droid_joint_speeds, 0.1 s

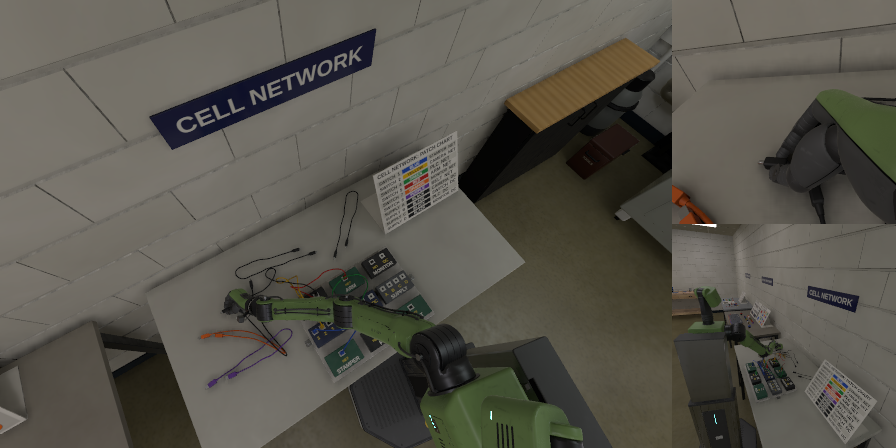R joints 24 33 51 -33 95, 624 -547 863, 67 10 -74, 14 -99 -1, 1, tips 16 35 124, 16 57 126, 7 44 70, -10 40 62. Torso joints 770. Base. Camera 330 -210 2116, -16 -39 -91, -94 33 2

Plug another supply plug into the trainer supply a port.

[-0.01, 0.01, 0.03, -0.02, 0.01, 1.00, 0.000, 0.000, 0.000, 0.000, 0.000, 0.000, 0.000, 0.000, -0.009, 0.000, 0.000, 0.000, 0.000, 0.000, 0.000, 0.00]
